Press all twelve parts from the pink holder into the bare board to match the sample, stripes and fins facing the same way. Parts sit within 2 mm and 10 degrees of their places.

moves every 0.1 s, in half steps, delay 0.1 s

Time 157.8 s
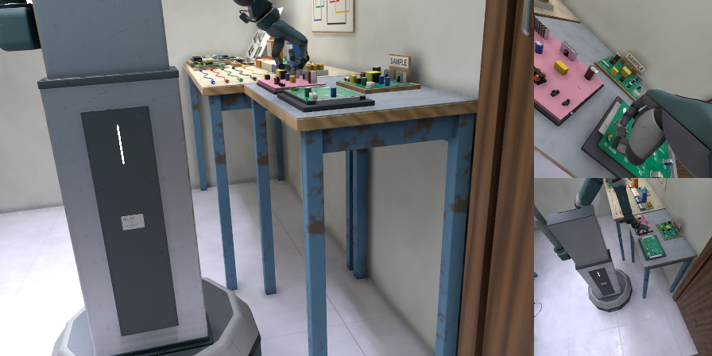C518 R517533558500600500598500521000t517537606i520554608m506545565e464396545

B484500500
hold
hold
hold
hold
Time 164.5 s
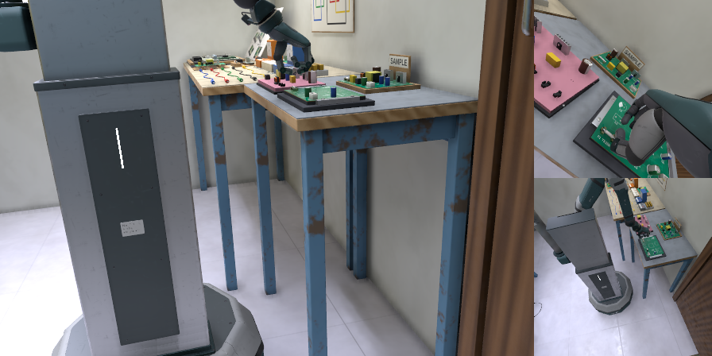C518 R516533559500600502598500520003t518534607i518560608m506543574e464396543

hold
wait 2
Rt500499501i499501502
Rt500492509i499510511m499501511
Rt500479517i498525517m498511532
Rt501465516i505539514m498539547
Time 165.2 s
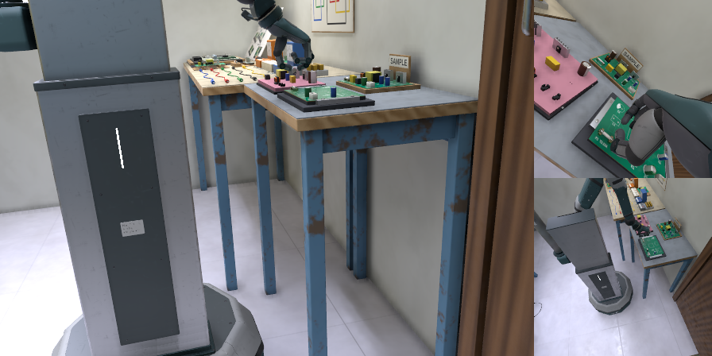C518 R516532559499600502598500520010t518530611i517566615m506543580e464395543

Rt498465509i506532506m498559539
Rt498474501m501547521
Rt497486498i504508498m502529503
Ri502504499m502513500
hold
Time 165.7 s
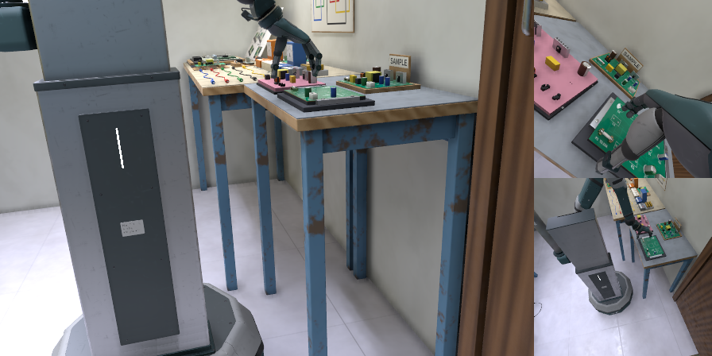C518 R516532559499600502598500520096t516490623i523604625m505600625e464395543

R500496500t500513501i500489501m501490500
R500482500498496500500t500517501i500484501m501489499
R500472502496494499500t500516501m500489500
R500480502t500513500i500489500m500488500
Rt500514500i500488500m500488500
